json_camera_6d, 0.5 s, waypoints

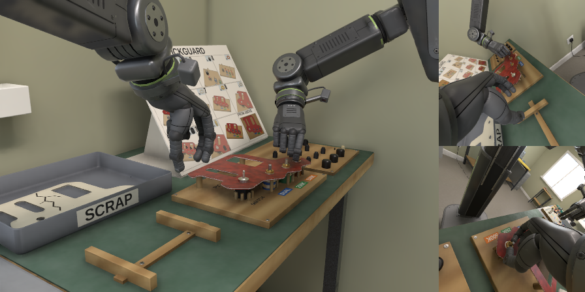R 154 31 811, -2 98 20, -13 20 -97, 2, tips 15 29 90, 15 51 90, 5 36 59, -8 34 53, -17 33 47. L -40 18 556, 0 97 26, -52 22 -82, 40, tips 13 -13 104, 20 -66 105, 6 -65 105, -8 -34 56, -18 -33 50. Base. Camera 273, 1 -96 -26
{"right": {"position": [0.154, 0.031, 0.811], "rotation": [0.991, 0.047, -0.127, -0.134, 0.196, -0.971], "gripper": 0.002, "thumb": [0.015, 0.029, 0.090], "index": [0.015, 0.051, 0.090], "middle": [0.005, 0.036, 0.059], "ring": [-0.008, 0.034, 0.053], "little": [-0.017, 0.033, 0.047]}, "left": {"position": [-0.040, 0.018, 0.556], "rotation": [0.853, 0.140, -0.502, -0.522, 0.221, -0.824], "gripper": 0.040, "thumb": [0.013, -0.013, 0.104], "index": [0.020, -0.066, 0.105], "middle": [0.006, -0.065, 0.105], "ring": [-0.008, -0.034, 0.056], "little": [-0.018, -0.033, 0.050]}, "base": [0.000, 0.000, 0.000]}

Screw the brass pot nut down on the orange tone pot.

{"right": {"position": [0.156, 0.030, 0.813], "rotation": [0.495, 0.238, -0.836, -0.866, 0.056, -0.497], "gripper": 0.000, "thumb": [0.015, 0.029, 0.090], "index": [0.015, 0.051, 0.090], "middle": [0.005, 0.036, 0.058], "ring": [-0.008, 0.034, 0.052], "little": [-0.017, 0.033, 0.046]}, "left": {"position": [-0.039, 0.018, 0.556], "rotation": [0.846, 0.146, -0.513, -0.534, 0.216, -0.818], "gripper": 0.039, "thumb": [0.013, -0.013, 0.104], "index": [0.020, -0.065, 0.105], "middle": [0.005, -0.067, 0.105], "ring": [-0.009, -0.034, 0.055], "little": [-0.017, -0.033, 0.050]}, "base": [0.000, 0.000, 0.000]}
